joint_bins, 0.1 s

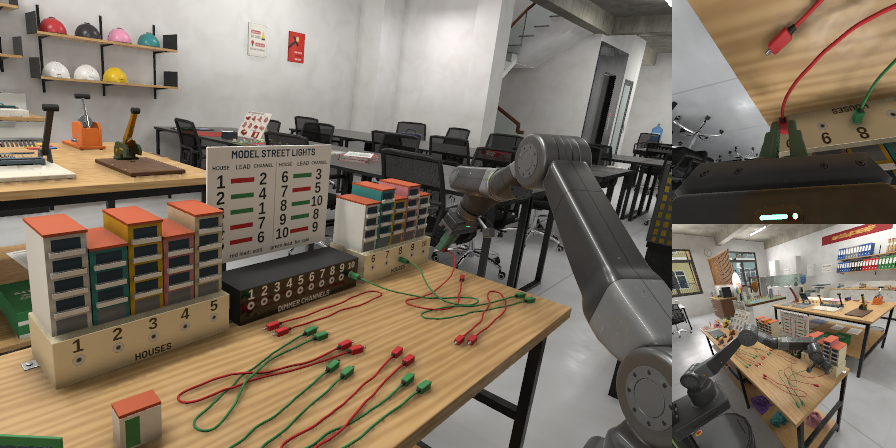R joints 37 64 33 16 57 -34, 702 -501 75, 49 -8 -87, 16 99 0, 12. Torso joints 323. Base. Camera 49 663 466, 66 -71 -26, -71 -70 8

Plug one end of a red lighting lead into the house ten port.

128 133 120 129 134 125 0 128 128 128 128
